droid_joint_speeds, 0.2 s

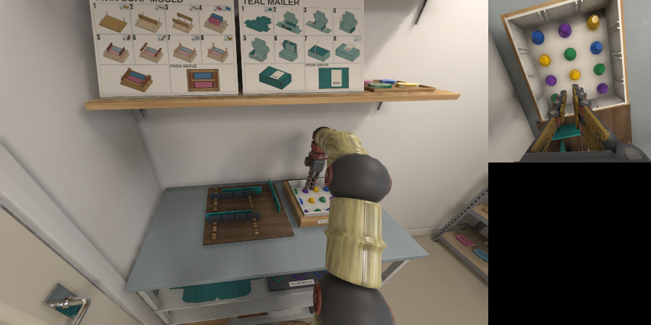R joints 34 21 18 69 0 73 -101, 581 -364 120, 0 1 -100, -92 39 0, 13. Torso joints 36. Base. Camera 61 160 707, 79 -26 -56, -31 -95 0

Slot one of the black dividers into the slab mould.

[-0.43, -0.13, 0.07, 0.17, 0.00, -0.11, 0.30, 0.90, 0.000, 0.000, 0.000, 0.00]
